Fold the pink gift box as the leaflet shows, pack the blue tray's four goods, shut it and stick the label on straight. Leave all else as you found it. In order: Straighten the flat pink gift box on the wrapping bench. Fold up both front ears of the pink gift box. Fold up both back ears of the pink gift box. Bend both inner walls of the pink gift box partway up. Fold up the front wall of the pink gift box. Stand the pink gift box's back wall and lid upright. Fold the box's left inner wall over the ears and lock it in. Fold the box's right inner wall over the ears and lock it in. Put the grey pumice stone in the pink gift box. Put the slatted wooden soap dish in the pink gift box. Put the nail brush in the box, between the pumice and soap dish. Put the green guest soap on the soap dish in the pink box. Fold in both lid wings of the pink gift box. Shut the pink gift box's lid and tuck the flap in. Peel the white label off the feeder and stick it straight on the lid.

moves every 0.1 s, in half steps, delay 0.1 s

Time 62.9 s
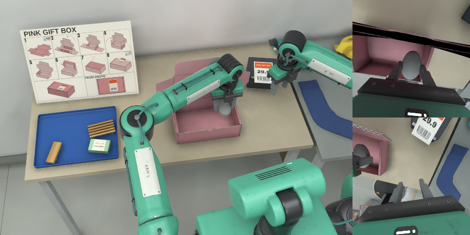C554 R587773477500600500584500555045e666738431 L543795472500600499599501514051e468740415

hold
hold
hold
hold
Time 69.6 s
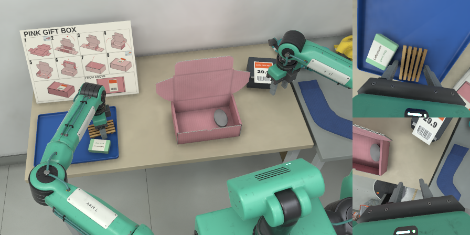C554 R587773476500600500584500555045e667738431 L426817465500600500472500596069e407750374

L501498498500500500497
L501498498
L501498498500500500497
hold
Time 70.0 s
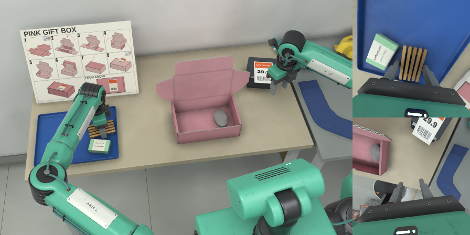C554 R587773476500600500584500555045e667738431 L426817465500600500472500596063e407750374

L501498498500500500497
hold
L501498498500500500497
hold
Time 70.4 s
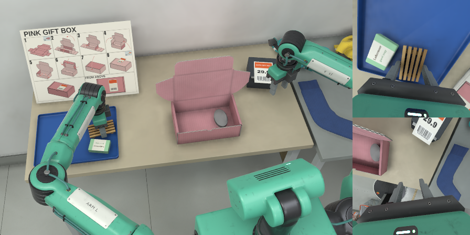C554 R587773476500600500584500555045e667738431 L426817465500600500472500596058e407750374

L503498499500500500497
hold
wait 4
L499496497
hold
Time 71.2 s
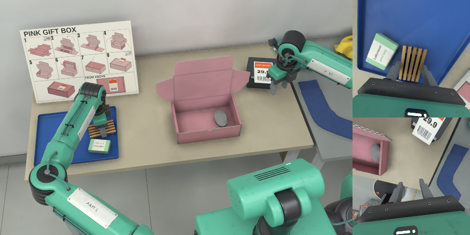C554 R587773476500600500584500555045e667738431 L426817465500600500472500596057e408750374

hold
hold
L505446497502502501500
L512398495500510500500e505454497
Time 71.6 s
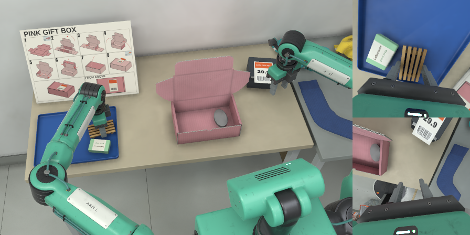C554 R587773476500600500584500555045e667738431 L426816465500600499472500596057e407750374

L537390491500532500500
L563420486500554500500
L585448485500564500500
L595470484500566500500
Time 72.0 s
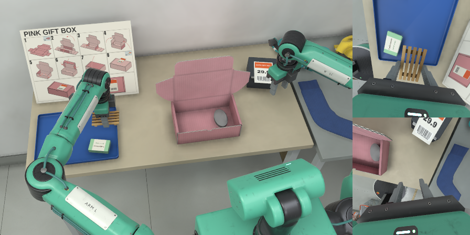C554 R587773476500600500584500555045e667738431 L435797463500600501499499600057e408742373

L602480484500566500500e518488522
L602482482498566499500e523488528
L603484484498568499500e527488534
L604486489500568500500
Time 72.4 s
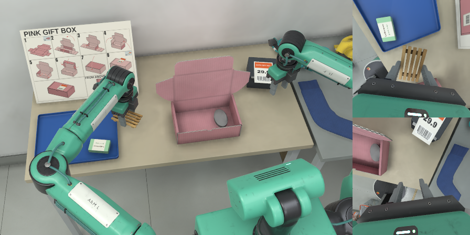C554 R587773476500600500584500555045e666739431 L456792460500600500547500588057e411739376

L604490497500566500500
L603494505500566500500
L602498516500566500500
L600500521500566500500e560504561
